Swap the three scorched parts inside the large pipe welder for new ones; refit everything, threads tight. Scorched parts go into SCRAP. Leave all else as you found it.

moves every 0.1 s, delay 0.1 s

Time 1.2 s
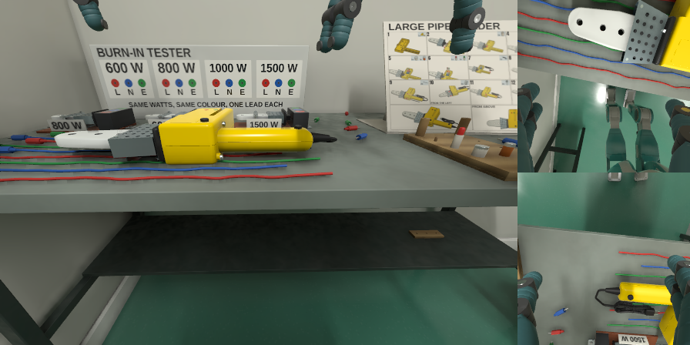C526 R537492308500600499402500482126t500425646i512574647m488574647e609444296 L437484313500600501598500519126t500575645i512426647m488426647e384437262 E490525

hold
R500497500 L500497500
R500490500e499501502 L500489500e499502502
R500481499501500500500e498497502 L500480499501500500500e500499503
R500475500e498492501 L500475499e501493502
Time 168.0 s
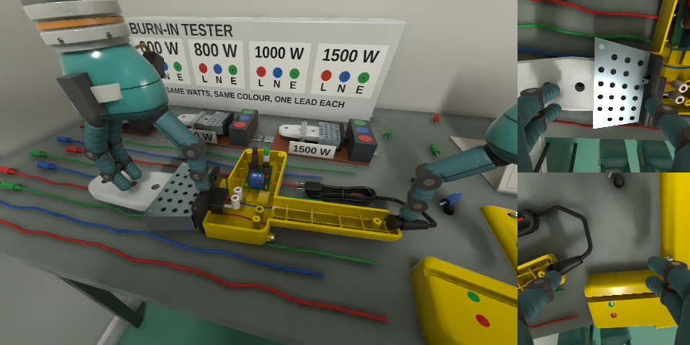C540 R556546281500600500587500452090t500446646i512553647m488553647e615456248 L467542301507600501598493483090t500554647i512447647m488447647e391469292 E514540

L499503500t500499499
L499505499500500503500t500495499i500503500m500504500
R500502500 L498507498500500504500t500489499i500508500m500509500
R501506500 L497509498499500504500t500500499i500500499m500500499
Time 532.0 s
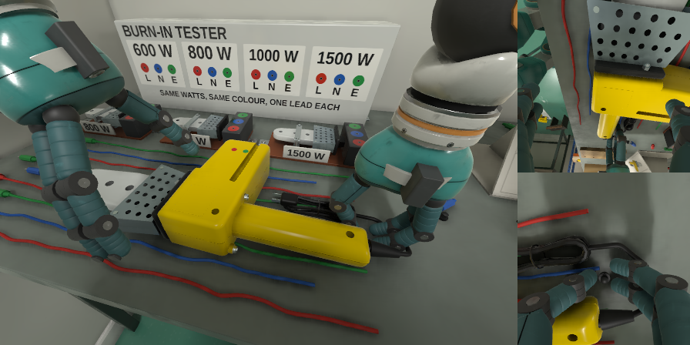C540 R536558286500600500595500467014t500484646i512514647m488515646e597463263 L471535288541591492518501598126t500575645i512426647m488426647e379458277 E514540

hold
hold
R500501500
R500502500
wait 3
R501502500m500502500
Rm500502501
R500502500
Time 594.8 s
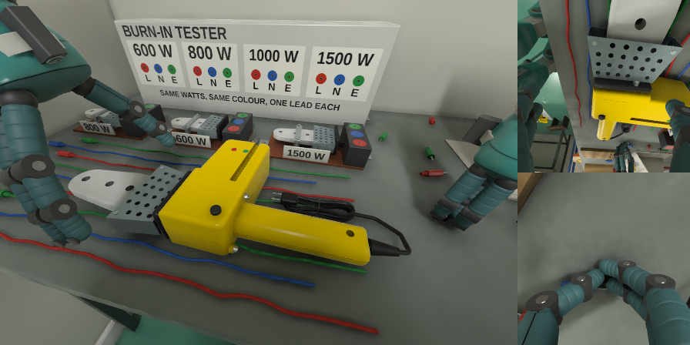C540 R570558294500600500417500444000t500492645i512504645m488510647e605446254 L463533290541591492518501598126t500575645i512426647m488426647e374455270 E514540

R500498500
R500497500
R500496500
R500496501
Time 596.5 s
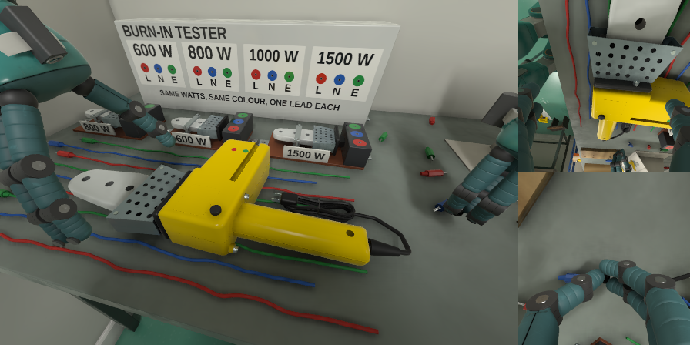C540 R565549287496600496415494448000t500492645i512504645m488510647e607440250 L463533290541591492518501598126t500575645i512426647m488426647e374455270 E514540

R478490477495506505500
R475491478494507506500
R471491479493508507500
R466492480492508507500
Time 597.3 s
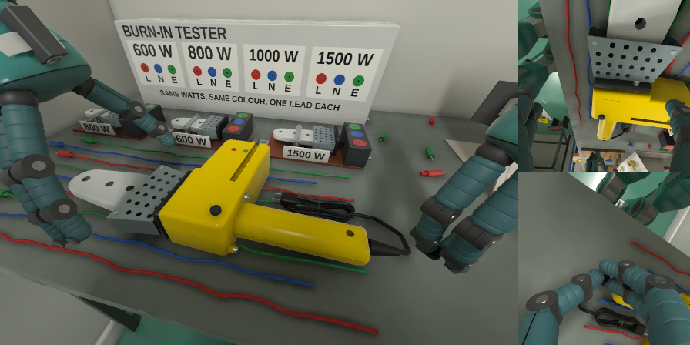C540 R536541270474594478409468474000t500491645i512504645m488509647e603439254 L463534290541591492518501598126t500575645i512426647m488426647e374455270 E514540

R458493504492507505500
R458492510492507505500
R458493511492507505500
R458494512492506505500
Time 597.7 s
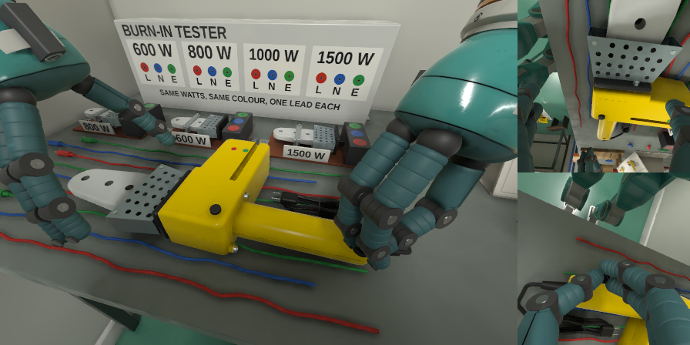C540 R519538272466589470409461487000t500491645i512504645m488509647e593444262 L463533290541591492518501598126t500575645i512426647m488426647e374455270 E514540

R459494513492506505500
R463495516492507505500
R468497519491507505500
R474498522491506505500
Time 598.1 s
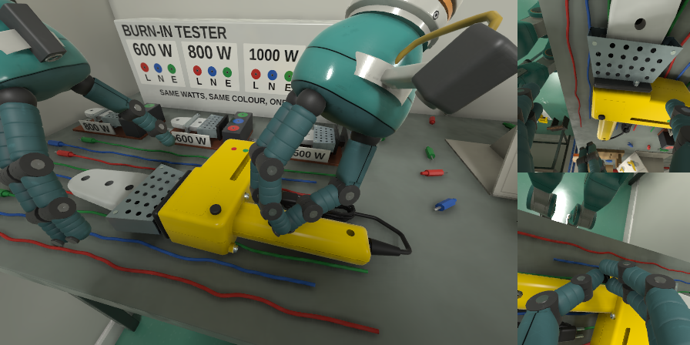C540 R502535278457582463411454501000t500491645i512504645m488509647e583452269 L463533290541591492518501598126t500575645i512426647m488426647e374455270 E514540

R478499524491506505500
R482501523490507505500
R486502520488507504500
R491502516486507505500
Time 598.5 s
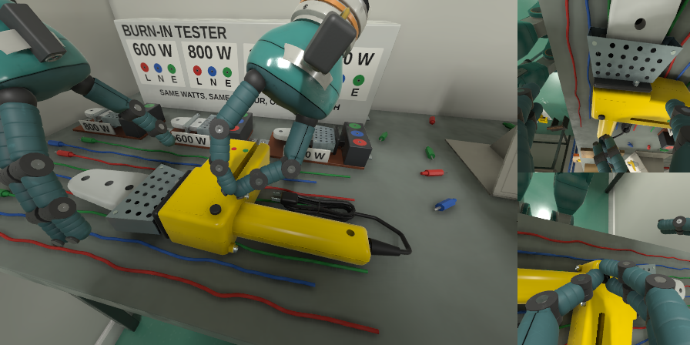C540 R492535289446571454416449520000t500491645i512504645m488509647e576462272 L463533290541591492518501598126t500575645i512426647m488426647e374455270 E514540

R495503512485508505500
R498504509484508505500
R498503509484507505500
R498504509484507505500
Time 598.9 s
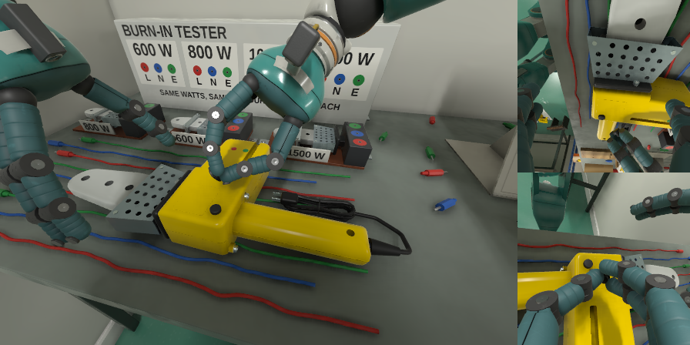C540 R490535293436554446424451542000t500491645i512504645m488509647e571474273 L463533290541591492518501598126t500575645i512426647m488426647e374455270 E514540

R498504508484506504500
R498506506486505503500
R499507503489503503500
R500508501492502502500
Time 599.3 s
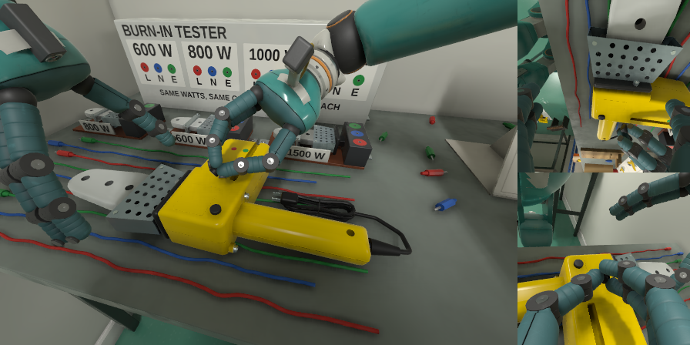C540 R489537296429538441430458557000t500491645i512504645m488509647e565484272 L463533290541591492518501598126t500575645i512426647m488426647e374455270 E514540

R500507501494502501500
R500505500
R500502500499500500500
hold
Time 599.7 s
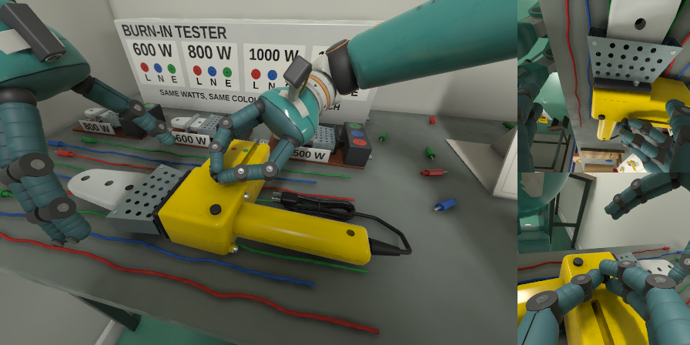C540 R489539296428534440431460560000t500491645i512504645m488509647e562487271 L463533290541591492518501598126t500575645i512426647m488426647e374455270 E514540

hold
R500501500
R500503500
R500503500
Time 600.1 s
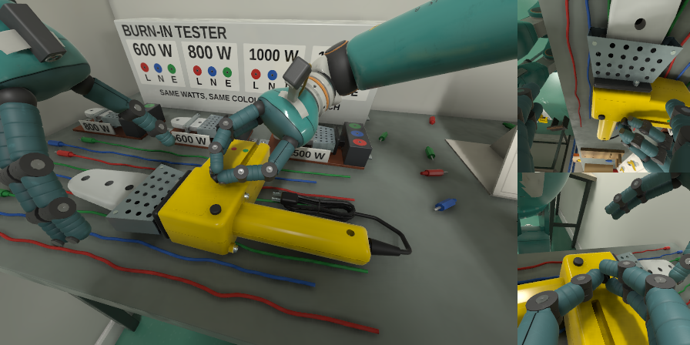C540 R489540296428534440431460560000t500491645i512504645m488509647e561487271 L463533290541591492518501598126t500575645i512426647m488426647e374455270 E514540

R500503500
R500503500
R500503500
hold
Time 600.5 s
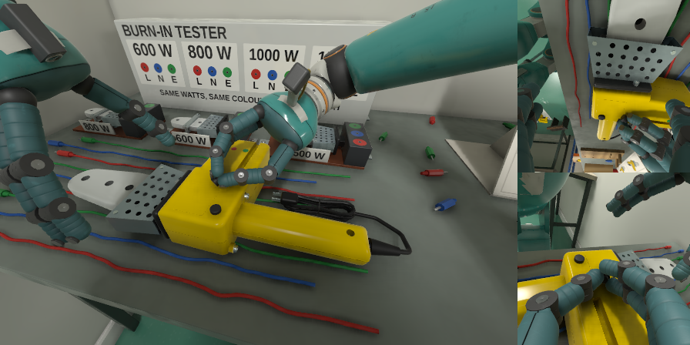C540 R489541296428534440431460560000t500491645i512504645m488509647e561488271 L463533290541591492518501598126t500575645i512426647m488426647e374455270 E514540

hold
hold
R500501500
hold
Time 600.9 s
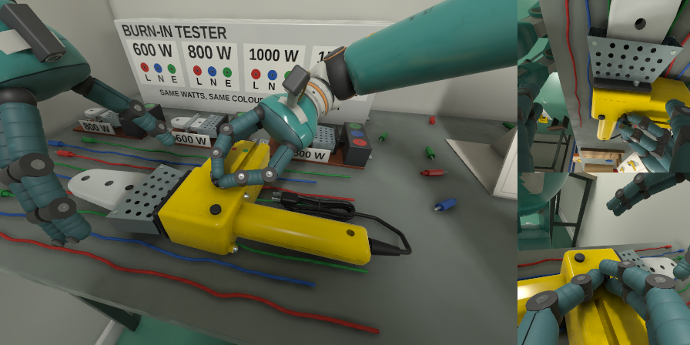C540 R489541296428534440431460560000t500491645i512504645m488509647e561488271 L463533290541591492518501598126t500575645i512426647m488426647e374455270 E514540

hold
Rt500503499m500495498
Rt500501500m500498500
Rt500499500i500501500m500501500
Rt500498500i500503500m500502500
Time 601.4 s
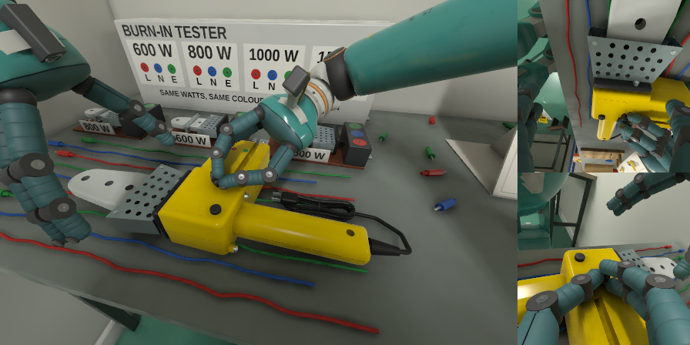C540 R489541296428534440431460560000t500491646i512504645m488510647e561489271 L463533290541591492518501598126t500575645i512426647m488426647e374455270 E514540

R499500500t500496499i500504500m500504499
Rt500496500i500505501m500504500
Rt500494500i500508501m500506500
Rt500494500i500508501m500503500
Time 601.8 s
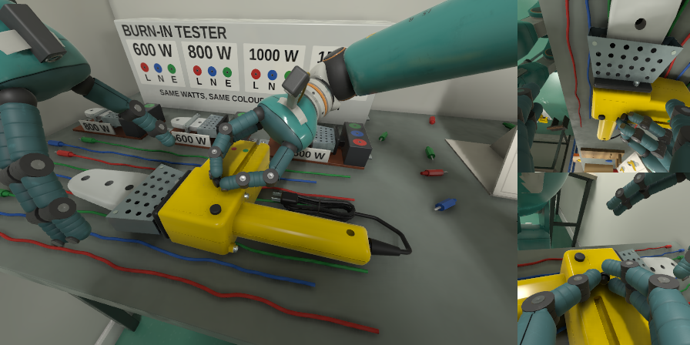C540 R489541296428534440431460560006t500488645i512508645m488513647e561488271 L463533290541591492518501598126t500575645i512426647m488426647e374455270 E514540

hold
Rt500495501
hold
R501500500i500501500
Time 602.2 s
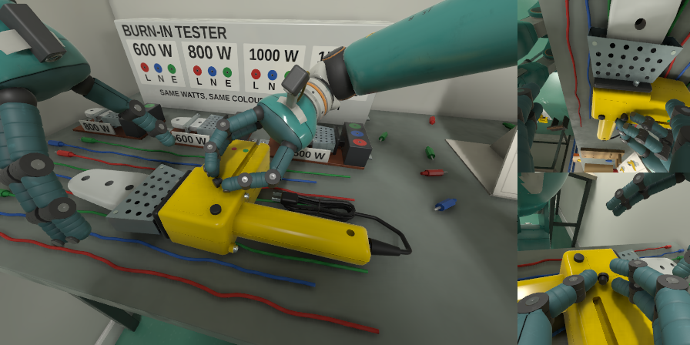C540 R489541296428534440431460560014t500484645i512515646m488515646e560488271 L463533290541591492518501598126t500575645i512426647m488426647e374455270 E514540

R501499500t500495501
Rt500496501
R500499500t500496501
R500499500
Rt500498501
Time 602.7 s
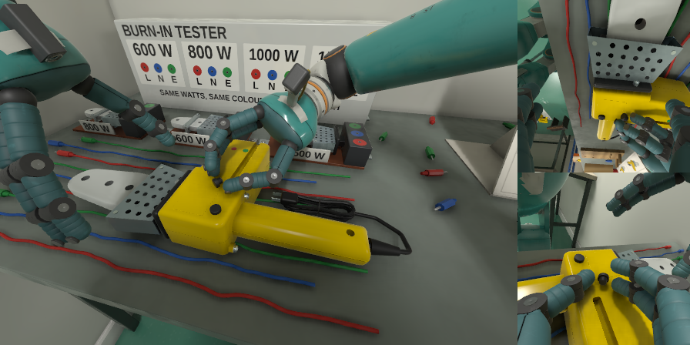C540 R489541296428534440431460560018t500481646i512515646m488515646e561488271 L463533290541591492518501598126t500575645i512426647m488426647e374455270 E514540

Rt500499501
Rt500500501
R500499500i500502500m500502500
R500496500
R500493500t500501499m500501500
R500491500
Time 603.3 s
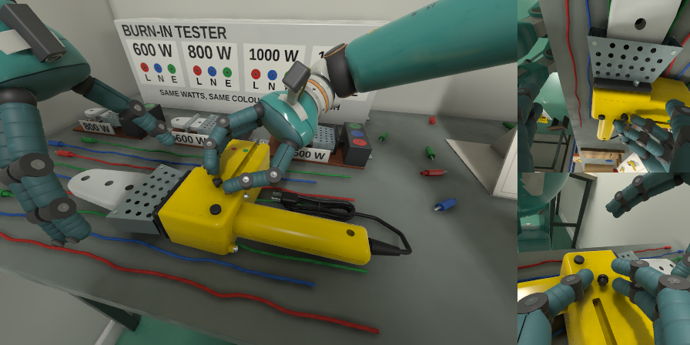C540 R489539296428534440431460560019t500481646i512517646m488517647e562487272 L463533290541591492518501598126t500575645i512426647m488426647e374455270 E514540

R500491500t500500499i500501500m500501500
R499493500502500497500
R499496499505500494500
R499497498509500491500
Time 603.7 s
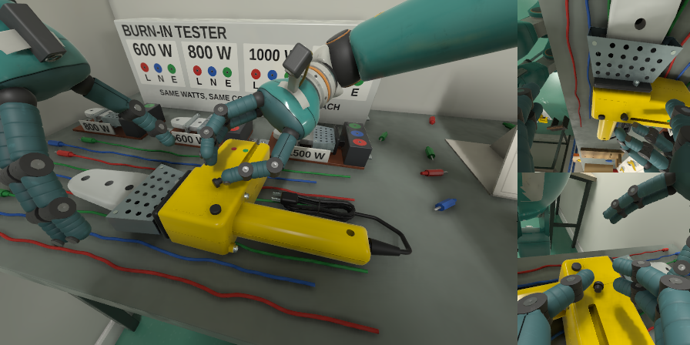C540 R488536296430540441429461559020t500481645i512518646m488518647e565482272 L463533290541591492518501598126t500575645i512426647m488426647e374455270 E514540

R499497498512501488500
R498497498513501486500
R498498498512500486500
R498498498512500486500
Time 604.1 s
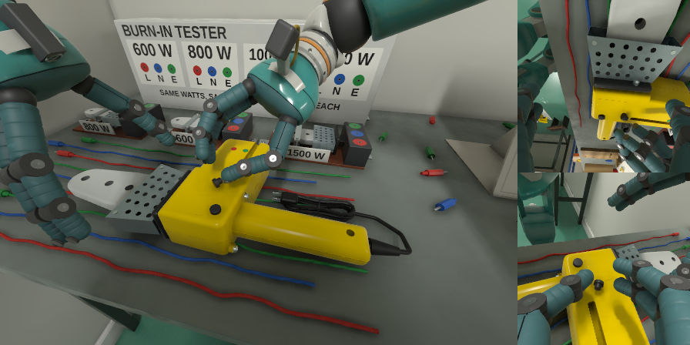C540 R488536295439563451422466552020t500481645i512518646m488518647e569468274 L463533290541591492518501598126t500575645i512426647m488426647e374455270 E514540

R498498499512501486500
R497498498512501486500
R497498497513500486500
R497499498513500486500
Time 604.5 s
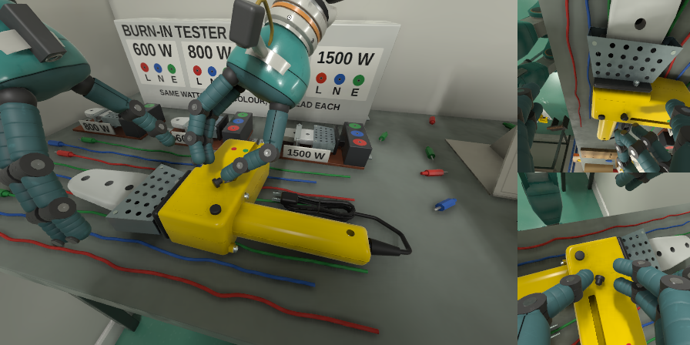C540 R487535295455582466416473547020t500481645i512518646m488518647e565452274 L463533290541591492518501598126t500575645i512426647m488426647e374455270 E514540

R497499498512500486500
R497499497512500486500
R497500497512500486500e464463491
R497500497512500486500e454461487
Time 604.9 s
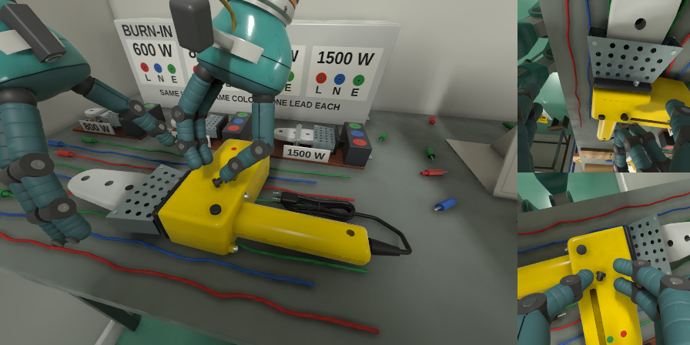C540 R487536294474595483411483543020t500481645i512518646m488518647e553436272 L463533290541591492518501598126t500575645i512426647m488426647e374455270 E514540

R497500497512500486500e447462482
R497502497511500487500e446471480
R498500499510500488500e451478478
R499502499506500493500e466488484
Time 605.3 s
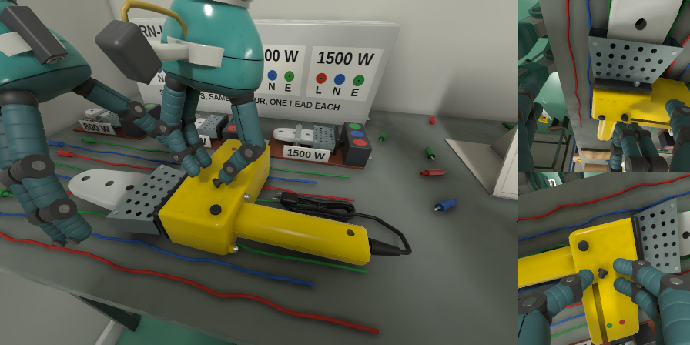C540 R486536294491600498409493541020t500481645i512518646m488518647e531423263 L463533290541591492518501598126t500575645i512426647m488426647e374455270 E514540

R499504499502500497500
R500506499
R500504501e493501498
Re494500498
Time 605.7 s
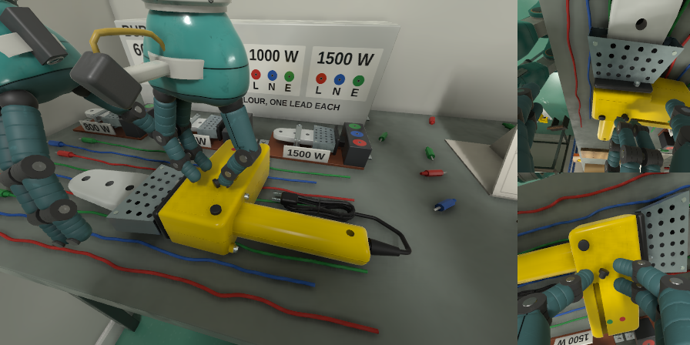C540 R486538294496600501409496541020t500481645i512518646m488518647e525423261 L463533290541591492518501598126t500575645i512426647m488426647e374455271 E514540

R499501500
hold
hold
R500502500
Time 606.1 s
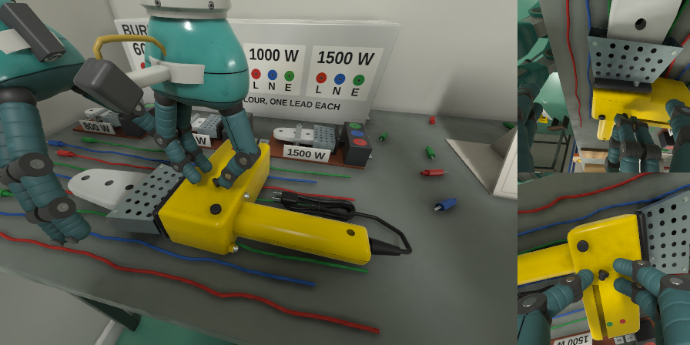C540 R486538294496600501409496541020t500481645i512518646m488518647e524422261 L463533290541591492518501598126t500575645i512426647m488426647e374455270 E514540

R500504499501500500500
R500505499e492501497
R500504499
R499503500500499500500
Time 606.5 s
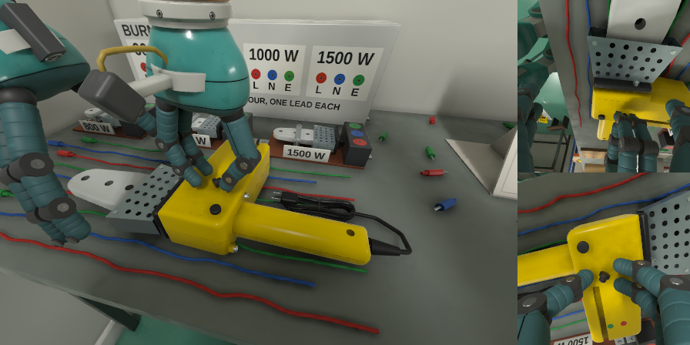C540 R486540293496600502409495541020t500481645i512518646m488518647e522423260 L463533290541591492518501598126t500575645i512426647m488426647e374455270 E514540

R500504500
R500503500
R500502500
hold
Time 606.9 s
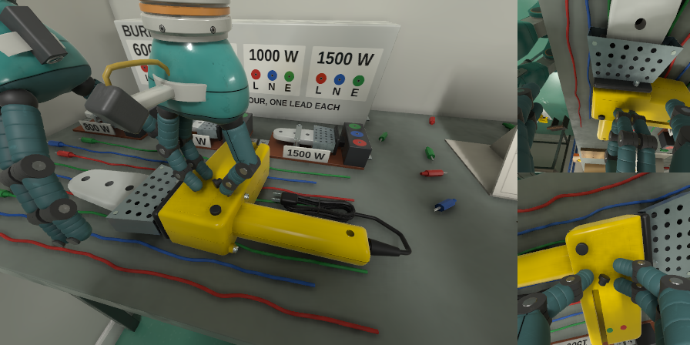C540 R486541293496600502409495540020t500481645i512518646m488518647e522424260 L463533290541591492518501598126t500575645i512426647m488426647e374455270 E514540

hold
hold
R500499499
hold
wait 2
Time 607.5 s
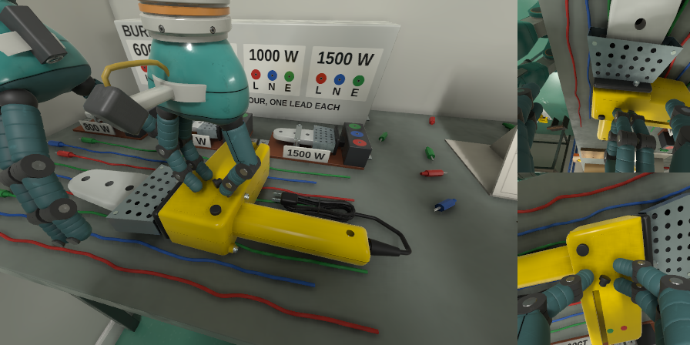C540 R486541293496600502409496540020t500481645i512518646m488518647e522424260 L463533290541591492518501598126t500575645i512426647m488426647e374455270 E514540

Rt500505500i500496500m500495500
hold
Rt500505500i500496500m500495500
Rt500505500i500496500m500495500
Rt500505500i500496500m500495500
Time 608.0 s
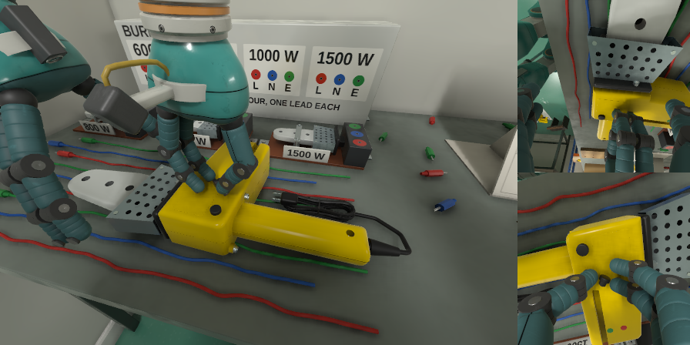C540 R486541293496600502409495540010t500486645i512513646m488513647e522424260 L463533290541591492518501598126t500575645i512426647m488426647e374455270 E514540

Rt500505500i500496500m500495500
Rt500501500i500496500m500499500
Rt500499500i500496500
Ri500495500
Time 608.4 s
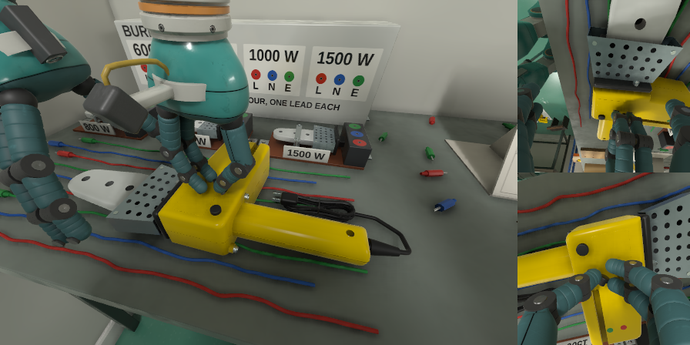C540 R486541293496600502409495540005t500488646i512509646m488511647e522424260 L463533290541591492518501598126t500575645i512426647m488426647e374455270 E514540

Ri500495500
Rt500504499i500500499m500497499
Rt500506498i500499499m500495499
Rm500495498
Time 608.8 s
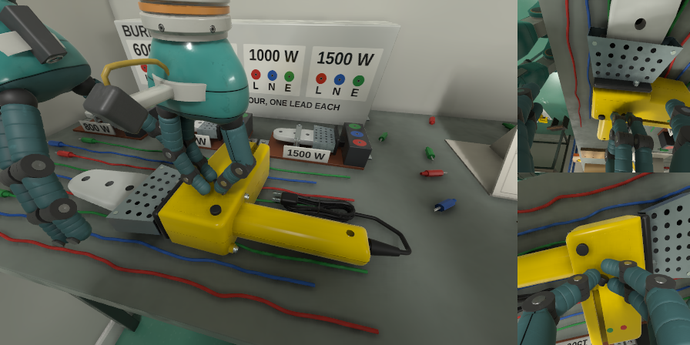C540 R486541293496600502409495540002t500490645i512506646m488511647e522424260 L463533290541591492518501598126t500575645i512426647m488426647e374455270 E514540

Rm500495498
Rm500494498
Rm500495498
hold
R500499500
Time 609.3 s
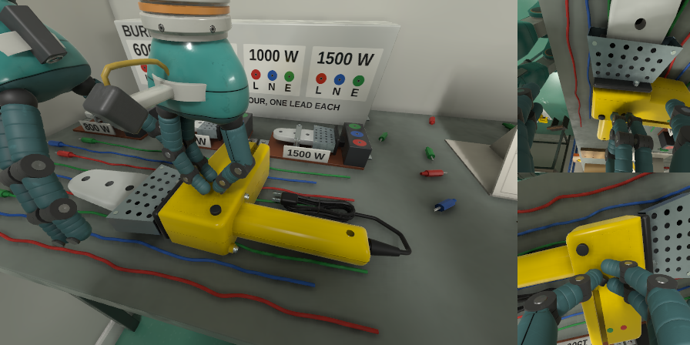C540 R486541293496600502409495540001t500490645i512505646m488510647e522424260 L463533290541591492518501598126t500575645i512426647m488426647e374455270 E514540

R500497500
R500496500
R500495500
R500495500
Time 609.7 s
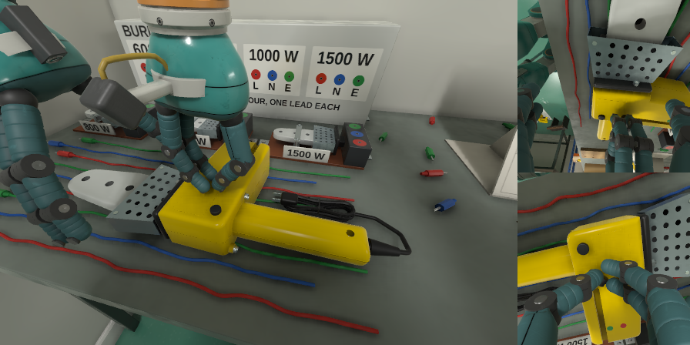C540 R486540293496600502409496540000t500492645i512505646m488508646e522423259 L463533290541591492518501598126t500575645i512426647m488426647e374455270 E514540

R500496501
R500497500t500501500i500499500m500499500
hold
Rt500501500
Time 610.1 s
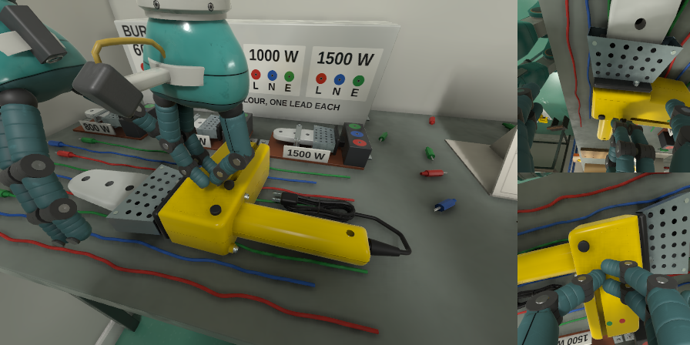C540 R486538293496600502409495540000t500493644i512505646m488506645e523422259 L463533290541591492518501598126t500575645i512426647m488426647e374455270 E514540

Rt500501500m500499500
hold
Rt500502500i500499500
Rm500499500
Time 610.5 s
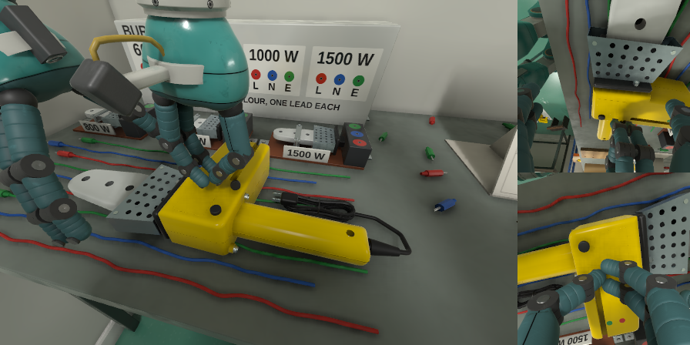C540 R486538293496600502409495540000t500494645i512505646m488505646e523422259 L463533290541591492518501598126t500575645i512426647m488426647e374455270 E514540

hold
R500498500t500499500i500501500m500501500
R500495500t500493500i500506500m500506500
R501494500500498500500t500489501i500510501m500510501
R502496500500495500500t500489501i500510501m500510501
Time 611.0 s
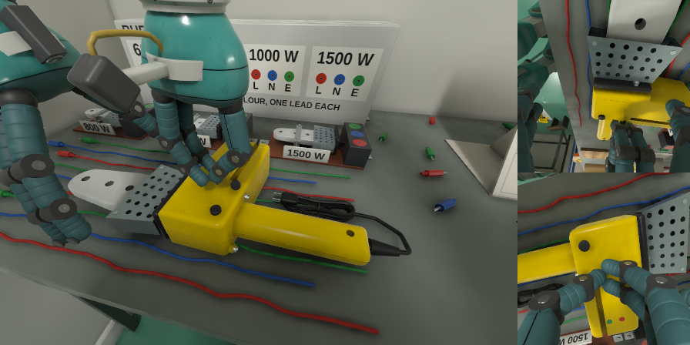C540 R486536293496600502408495539004t500489645i512509646m488510646e523420259 L463533290541591492518501598126t500575645i512426647m488426647e374455270 E514540

R503498500500489499500
R504499500500484499500t500497500
R504499500500482500500
R505500500500482500500
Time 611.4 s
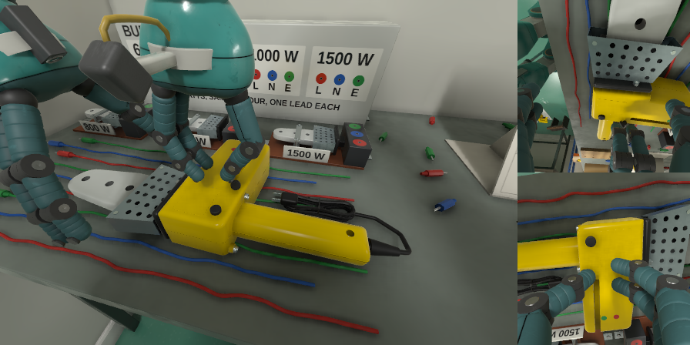C540 R487536293496600501403496522017t500482645i512516647m488516647e527421260 L463533290541591492518501598126t500575645i512426647m488426647e374455270 E514540

R505499500500482499500
R504499500500482499500
R504500500500482499500
R504500500500481500500
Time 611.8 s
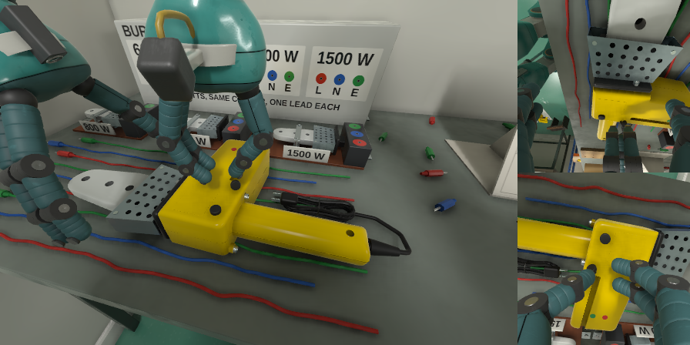C540 R490535293497600500400497491017t500482645i512516647m488516647e531421262 L463533290541591492518501598126t500575645i512426647m488426647e374455270 E514540

R504500500500481500500
R505500501500482500500
R505499501500482500500
R504500500500482500500
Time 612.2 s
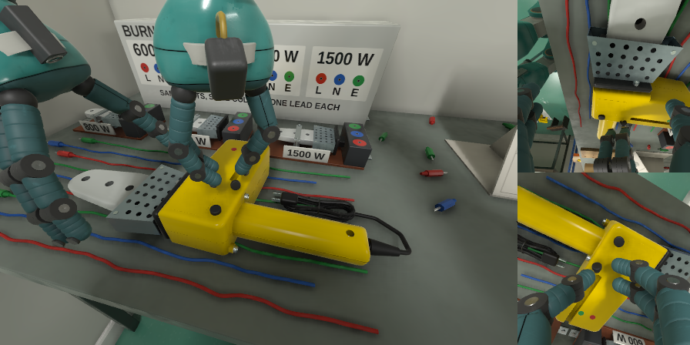C540 R491535293496600499406496466017t500482645i512516647m488516647e536423264 L463533290541591492518501598126t500575645i512426647m488426647e374455270 E514540

R504500500500482499500
R503500501500483499500
R502502501500488500500
R502503500500494500500
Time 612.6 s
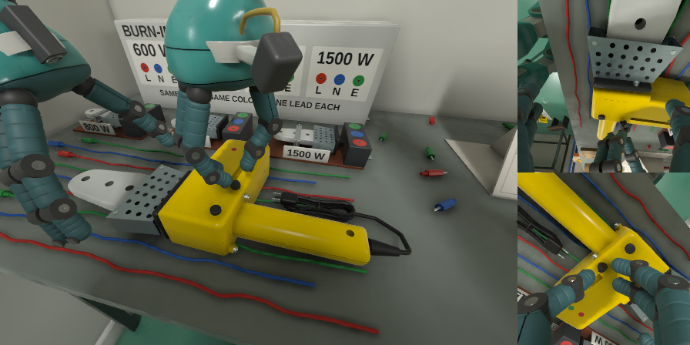C540 R493535293497600498418497443017t500482645i512516647m488516647e539424266 L463533290541591492518501598126t500575645i512426647m488426647e374455270 E514540

R501504500500498500500
R500505500
R500504500
hold
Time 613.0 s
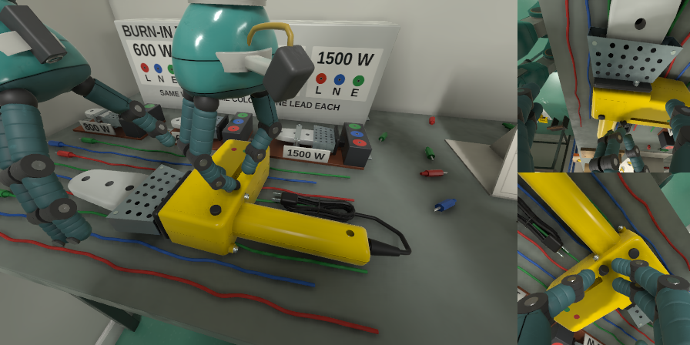C540 R493537293497600498420497440017t500482645i512516647m488516647e539425266 L463533290541591492518501598126t500575645i512426647m488426647e374455270 E514540

hold
R500503500500499500500
R500506500500498500500
R500507500500497500500
